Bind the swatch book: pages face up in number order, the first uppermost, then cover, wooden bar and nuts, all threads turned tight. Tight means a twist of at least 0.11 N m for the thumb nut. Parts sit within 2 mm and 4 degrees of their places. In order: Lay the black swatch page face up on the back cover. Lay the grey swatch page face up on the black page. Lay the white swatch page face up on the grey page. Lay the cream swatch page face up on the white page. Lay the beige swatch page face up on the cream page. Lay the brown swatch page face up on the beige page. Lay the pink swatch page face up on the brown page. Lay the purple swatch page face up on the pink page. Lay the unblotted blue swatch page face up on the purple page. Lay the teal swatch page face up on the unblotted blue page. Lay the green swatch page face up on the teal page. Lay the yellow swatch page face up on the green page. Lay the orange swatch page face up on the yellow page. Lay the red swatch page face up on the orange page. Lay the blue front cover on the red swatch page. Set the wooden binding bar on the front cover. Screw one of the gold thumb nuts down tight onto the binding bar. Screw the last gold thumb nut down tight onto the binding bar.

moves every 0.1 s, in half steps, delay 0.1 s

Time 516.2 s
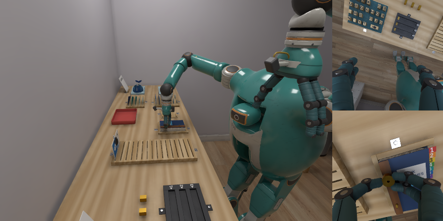C523 R500633496500600501536500593015t500482629i512516630m488513630e537540552 L566543343500600501466500594126t500575645i512426647m488426647e639495331

R498500502502614502500
R497500504500612500500
R497500504500612500500
R499500504502614500500
R499500504502614500500
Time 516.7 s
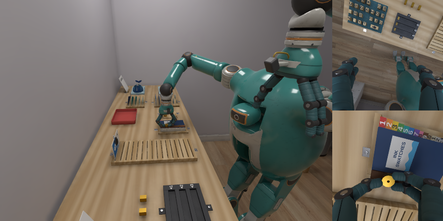C523 R500633496500600500599500513015t500483629i512516631m488513630e537541552 L566543343500600501466500594126t500575645i512426647m488426647e639495331

R499500506502614500500e500496500
R501500506502614500500i500494497m500497499
R501500504502614500500
R501500504502612500500
R503500505502612500500t500504498i500495498m500498500
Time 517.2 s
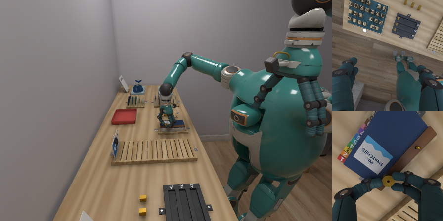C523 R499633496500600500559500419015t500483629i512516631m488514630e537541552 L566543343500600501466500594126t500575645i512426647m488426647e639496331

R503500505502614500500t500501499i500498499m500499500e502494500
R504500503502598500500t500499500i500501500m500501500
R502500502500518500500t500498500i500502500m500502500
R502500500498432500500t500497500i500503500m500504500
R500500498498394498500t500497500i500503500
